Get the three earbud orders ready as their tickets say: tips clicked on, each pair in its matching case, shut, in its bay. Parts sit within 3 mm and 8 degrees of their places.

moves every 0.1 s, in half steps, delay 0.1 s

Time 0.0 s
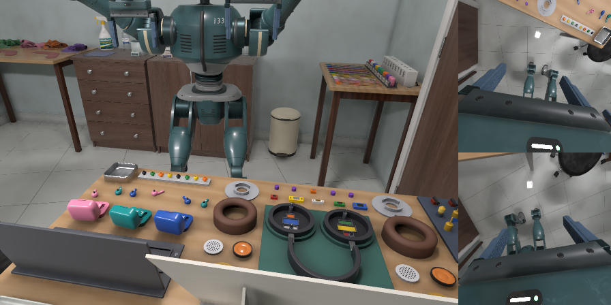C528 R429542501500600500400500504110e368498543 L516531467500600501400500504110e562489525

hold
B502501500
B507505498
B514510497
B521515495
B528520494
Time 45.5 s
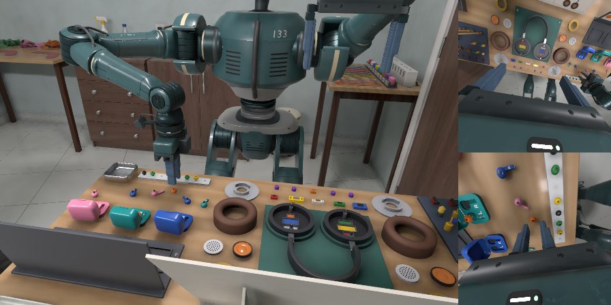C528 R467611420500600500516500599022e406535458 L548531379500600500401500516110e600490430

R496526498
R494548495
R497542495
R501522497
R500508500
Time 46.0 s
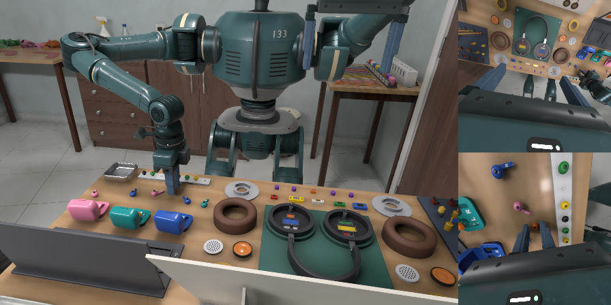C528 R466619419500600500516500599022e406539457 L548531379500600501401500516110e600490430

hold
hold
hold
R500500500500500500478
hold
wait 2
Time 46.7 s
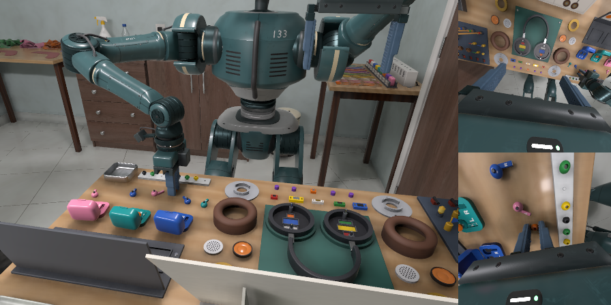C528 R466619419500600500516500599010e406539457 L548531379500600501401500516110e600490430

hold
hold
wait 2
R501482502
R504464499500498500500
R525456483500490500500
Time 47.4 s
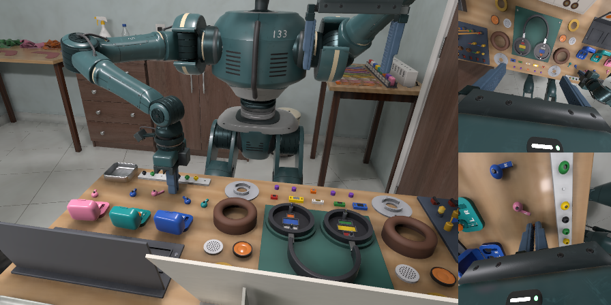C528 R466617419500600500516500599006e406537457 L548531379500600501401500516110e600490430

R548458467500482500500
R559470459500476500500
R564480456500474500500
R566486455500474500500
R564488459500476500500e559492455
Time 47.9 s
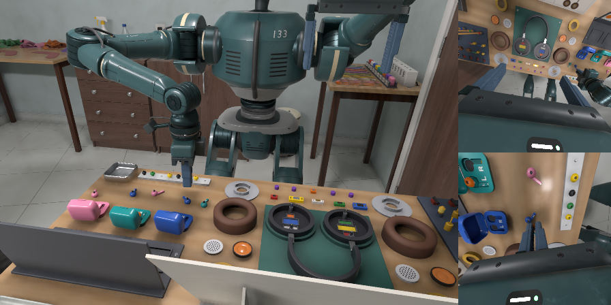C528 R482608408500600500494500600006e419534445 L548531379500600500401500516110e600490430

R538494474500484500500
R513498491
R500500500499500498500
hold
R499504498
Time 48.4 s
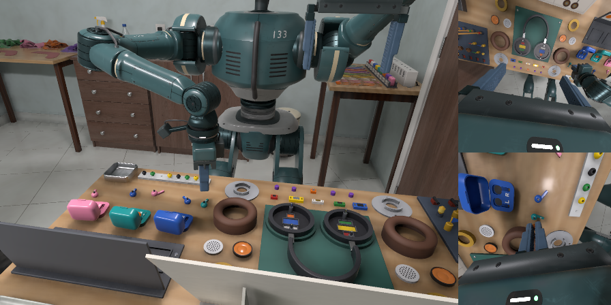C528 R487607405500600500487500599006e424534441 L548531379500600500401500516110e600490430

R499528498
R497550499
R497546499500502500500
R500526500
R501510502
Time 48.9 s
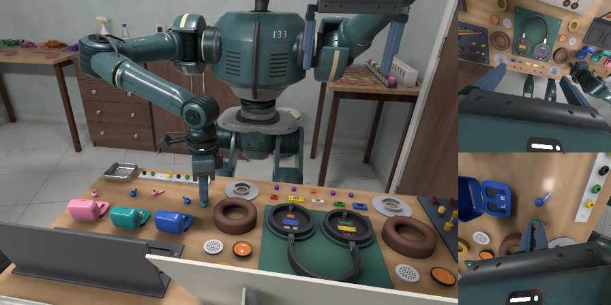C528 R487616405500600500488500599008e424538441 L548531379500600500401500516110e600490430

hold
hold
hold
R500508500
R499514498
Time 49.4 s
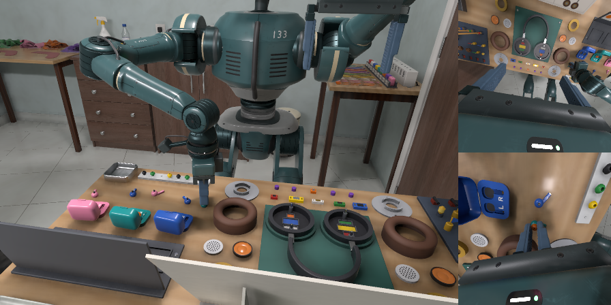C528 R487616405500600500488500599013e424539440 L548531379500600500401500516110e600490430

R500522500
R500526500
R500528500
R498524501
R498504501
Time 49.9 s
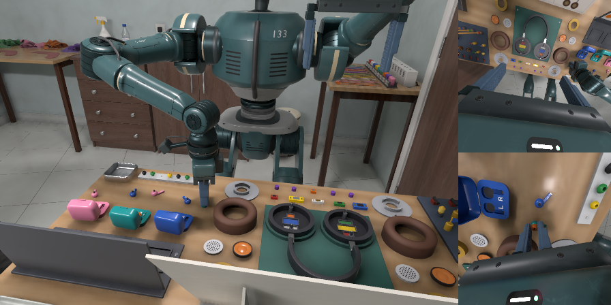C528 R487617405500600499488501599014e425539440 L548531379500600500401500516110e600490430

R498480501
R500450500
R501434502
R499456503
hold
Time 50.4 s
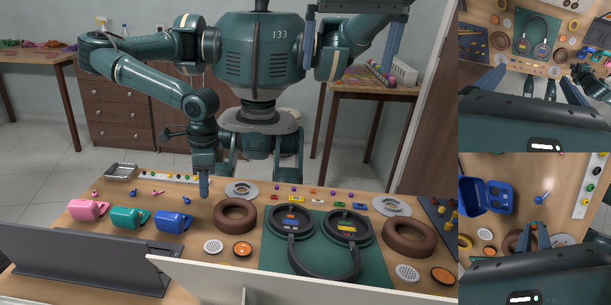C528 R487606405500600500488500599014e423534442 L548531379500600500401500516110e600490430

R499500498
hold
hold
R459500487500494500500
R419500473500488500500e460498530
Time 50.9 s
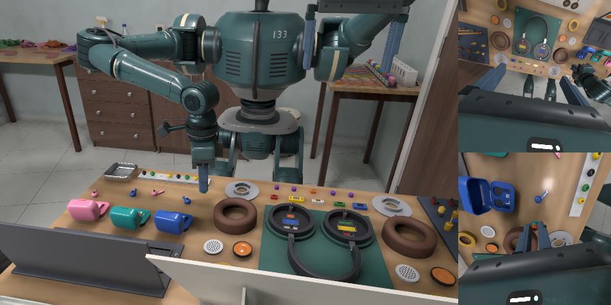C528 R484606404500600500486500599014e422534443 L548531379500600501401500516110e600490430

R404498469500488500500e456498535
R405498471500488500500e460498534
R406498469500488500500
R406498469500488500500
R406498469500488500500
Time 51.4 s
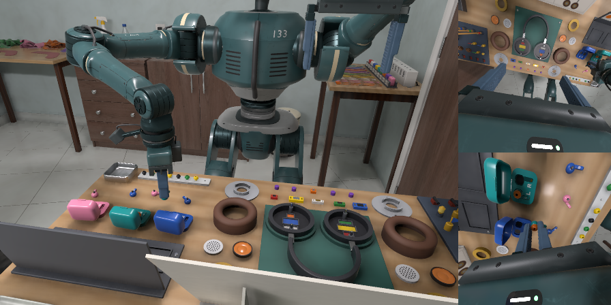C528 R460606396500600500476500597014e411534452 L548531379500600500401500516110e601490430

R412500470500488500500
R446500481
R482500495
hold
hold
